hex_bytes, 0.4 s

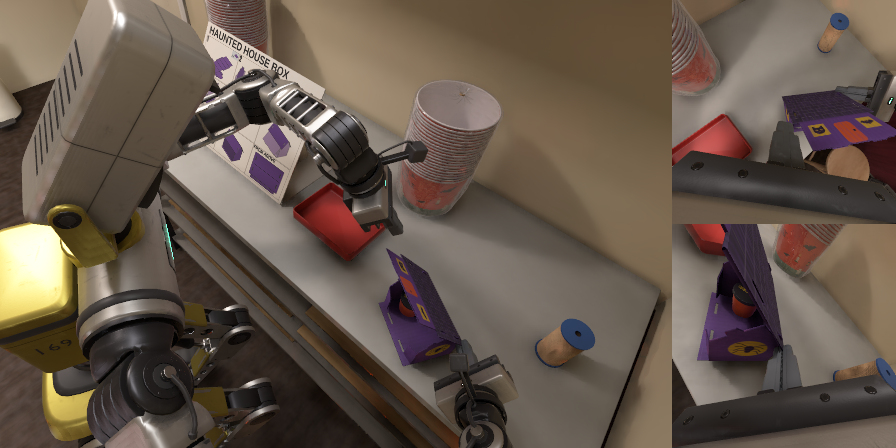R 270 642 238, 20 51 84, 74 -64 21, 1. L 135 498 394, 52 85 -1, -7 3 -100, 0. Base. Camera 716, 5 78 62, 100 -6 0

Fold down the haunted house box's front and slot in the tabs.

800800800800800800FFF999B478606ED708943FFF800800800
